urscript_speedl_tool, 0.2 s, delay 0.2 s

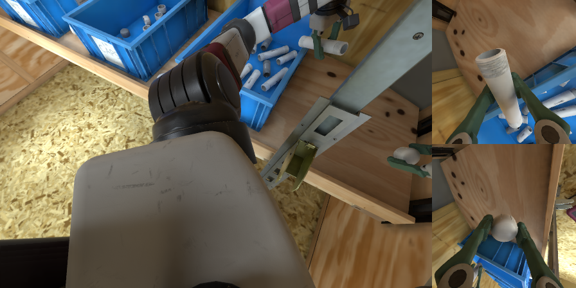R 476 412 164, 10 85 51, -81 37 -46, 43. L 333 366 492, 38 92 -10, -81 27 -52, 21. Camera 600, 0 90 43, 100 0 0

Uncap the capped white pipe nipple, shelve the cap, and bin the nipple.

speedl(in_tool([0.031, 0.054, 0.102, -0.06, -0.03, 0.69]), a=5) # right
rq_move(171) # right
speedl(in_tool([-0.236, 0.056, -0.013, 0.00, -0.53, -0.24]), a=5) # left
rq_move(255) # left
